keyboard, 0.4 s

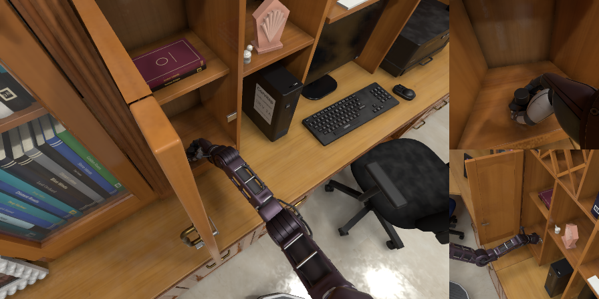R -147 773 452, -69 72 -4, -5 0 100, 36, tips 14 16 105, 17 64 105, 3 64 105, -11 64 102, -23 59 91. Camera 873, -3 86 52, 100 3 0

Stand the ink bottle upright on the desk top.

> r21 x15
